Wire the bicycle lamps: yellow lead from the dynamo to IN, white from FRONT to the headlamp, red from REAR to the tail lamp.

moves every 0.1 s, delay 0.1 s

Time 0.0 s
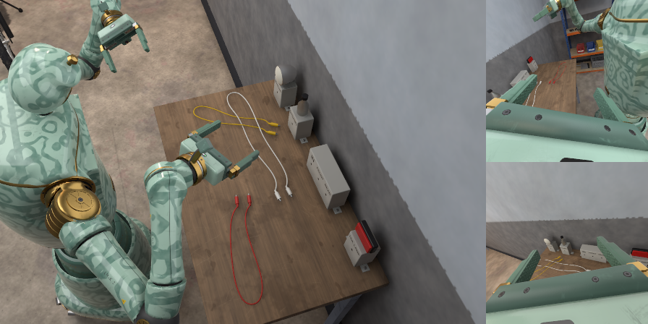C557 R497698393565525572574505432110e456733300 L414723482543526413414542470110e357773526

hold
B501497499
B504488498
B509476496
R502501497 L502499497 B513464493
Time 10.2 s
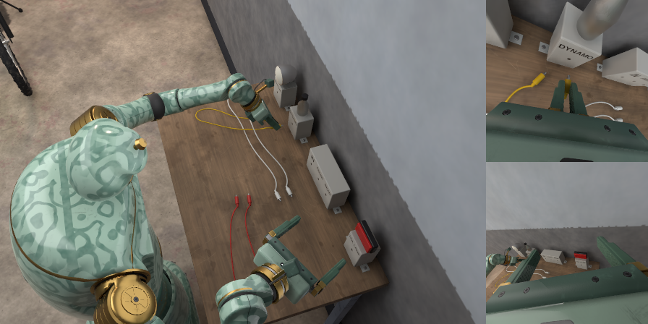C557 R539698331571525566568505426110e490733242 L529791476564576491527467410011e424768476

hold
hold
hold
L500500500
L502500501
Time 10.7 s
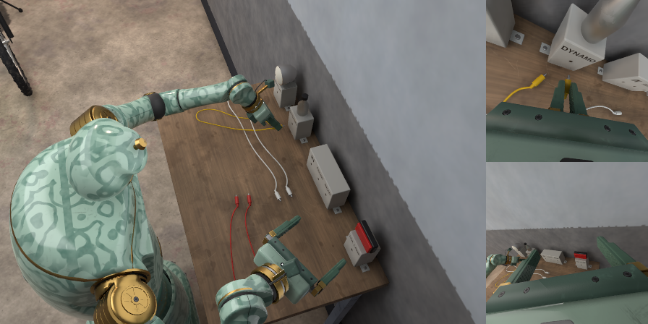C557 R539698331571525566568505426110e490732242 L530792476564576492529466410011e424768476

L504499501
L506499502500499499500
L506499501
L505500502
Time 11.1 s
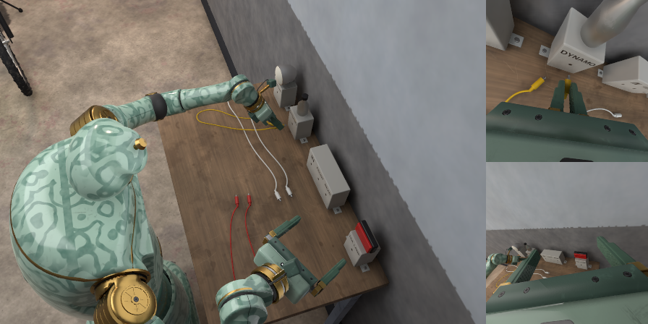C557 R539698331571525566568505426110e490732242 L532792476565576492529466410011e425768476

L505500502
L505499502
L506499502
L505499501500499499500
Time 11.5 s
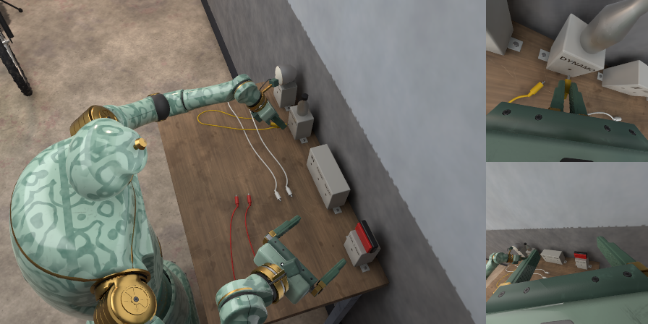C557 R539698331571525566568505426110e490732242 L534792477565576493529466411011e428767475

L505500501
L505500502
L506499502
L505499502
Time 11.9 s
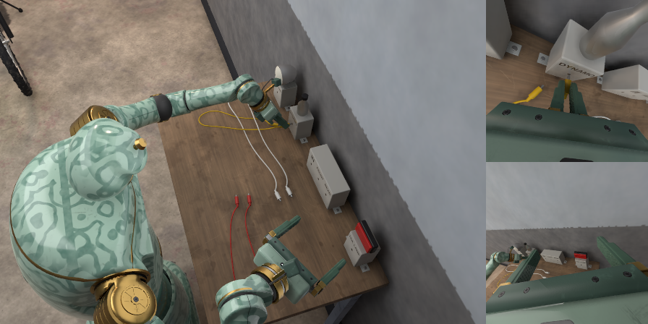C557 R539698331571525566568505426110e490732242 L537792478566575493530466411011e430767474

L506498502
L506498502
L507498503
L508498503
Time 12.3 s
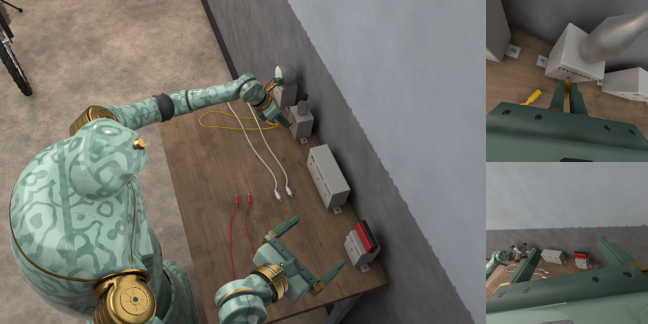C557 R538698331571525566568505426110e490732242 L538792479565576492530466411011e432766474

L510498503
L511498504501500498500
L500500500500500500500
L500499500501499498500
